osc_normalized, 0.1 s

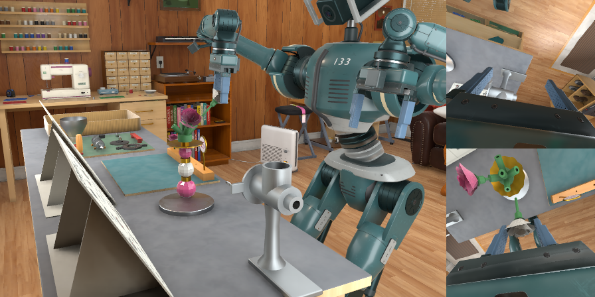R 401 -121 307, 7 -2 -100, -23 -97 0, 55. L 289 330 289, 20 0 -98, 0 100 0, 110. Base. Camera 1013 921 467, -50 -83 -25, -86 51 0

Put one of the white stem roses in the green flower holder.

[0.024, 0.014, -0.022, -0.013, -0.004, 0.012, 0.19, 0.000, 0.000, 0.000, 0.000, 0.000, 0.000, -1.00, 0.000, 0.000, 0.000]
